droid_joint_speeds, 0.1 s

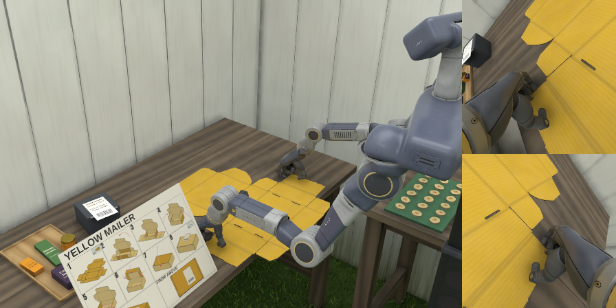R joints 41 52 -77 54 52 -51 -1, 600 -271 803, -18 -5 -98, 96 22 -19, 29, tips 16 17 107, 16 78 108, 6 44 75, -10 40 66, -22 39 59. L joints 15 32 -16 59 12 -64 -8, 592 227 803, -18 2 -98, -98 12 19, 29, tips 16 -17 107, 16 -78 108, 6 -44 74, -10 -40 66, -21 -39 60. Torso joints 650. Base. Camera -271 1228 1904, 54 -68 -50, -78 -62 0

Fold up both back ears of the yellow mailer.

[0.63, -0.28, -0.26, 0.74, -0.36, -0.18, 0.27, 0.70, 0.000, 0.000, 0.000, 0.000, 0.000, 0.000, 0.000, 0.000, 0.000, 0.000, 0.000, 0.000, 0.000, 0.000, 0.000, 0.12, -0.42, -0.03, 0.57, -0.07, -0.14, -0.09, 0.70, 0.000, 0.000, 0.000, 0.000, 0.000, 0.000, 0.000, 0.000, 0.000, 0.000, 0.000, 0.000, 0.000, 0.000, 0.000, 0.004, 0.000, 0.000, 0.00]
